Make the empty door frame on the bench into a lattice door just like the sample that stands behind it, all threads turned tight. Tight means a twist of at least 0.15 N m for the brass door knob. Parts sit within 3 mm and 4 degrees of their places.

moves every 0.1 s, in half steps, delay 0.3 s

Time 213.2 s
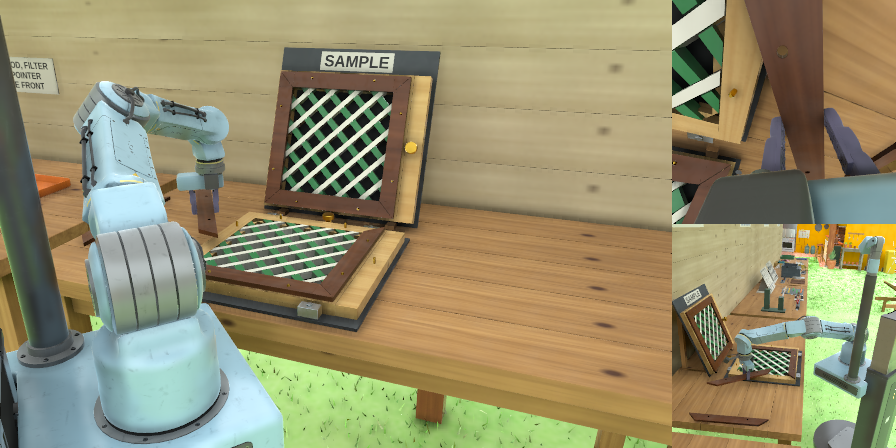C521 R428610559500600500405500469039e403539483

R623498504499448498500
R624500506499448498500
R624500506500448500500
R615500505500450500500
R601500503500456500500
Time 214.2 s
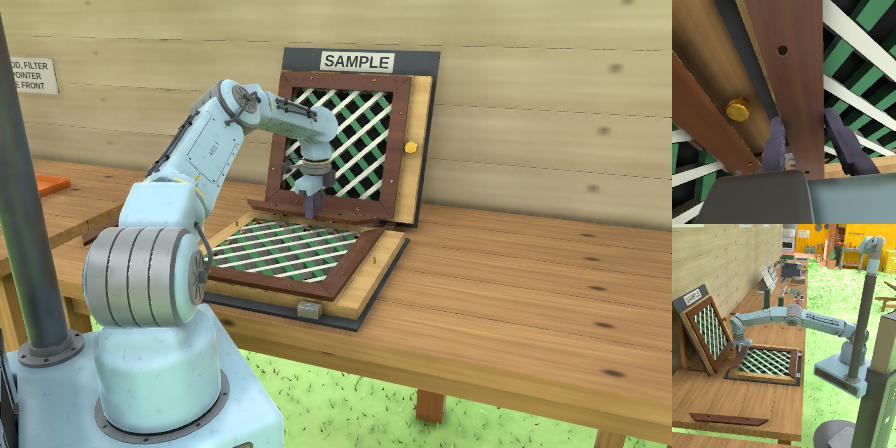C521 R488611561500600500464500407039e450539492

R497502499
hold
hold
hold
R500504500
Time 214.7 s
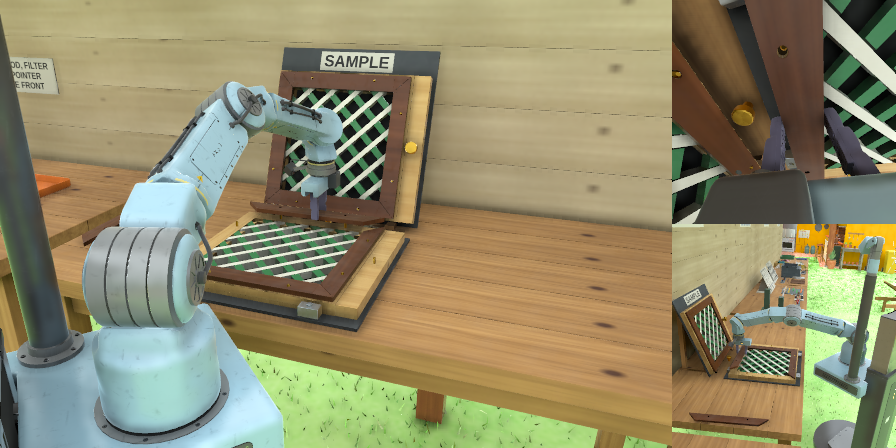C521 R490612561500600500467500406039e452540492

R501510497
R501512497
R500510500
R498510501
R500512500
R500514500
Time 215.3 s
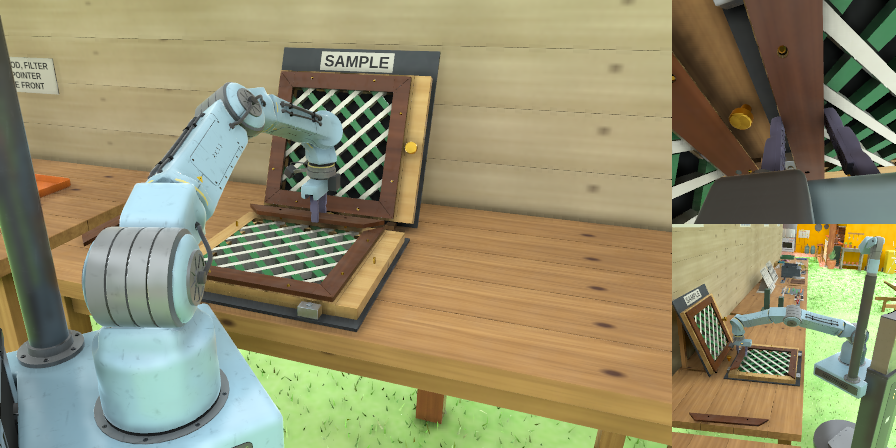C521 R490613561500600500467500406039e452541492

R500514500
hold
hold
hold
R500502500500500500510
